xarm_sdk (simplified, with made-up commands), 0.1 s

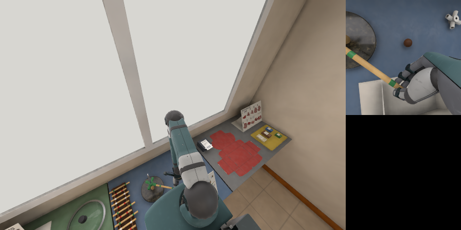R 246 -13 176, -49 45 -75, 50 -56 -66, 7, tips 15 35 124, 24 56 126, 6 57 125. Base. Camera 13 133 1166, 65 -35 -67, -48 -88 0
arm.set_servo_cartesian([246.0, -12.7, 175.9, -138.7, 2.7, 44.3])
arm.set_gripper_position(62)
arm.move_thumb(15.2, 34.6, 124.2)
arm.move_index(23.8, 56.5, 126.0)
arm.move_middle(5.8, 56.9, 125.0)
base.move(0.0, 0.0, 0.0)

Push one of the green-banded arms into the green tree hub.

arm.set_servo_cartesian([246.2, -12.3, 173.9, -138.7, 2.7, 44.3])
arm.set_gripper_position(0)
arm.move_thumb(16.0, 45.7, 120.6)
arm.move_index(22.5, 49.9, 123.8)
arm.move_middle(5.5, 52.3, 122.6)
base.move(0.1, 0.0, 0.0)
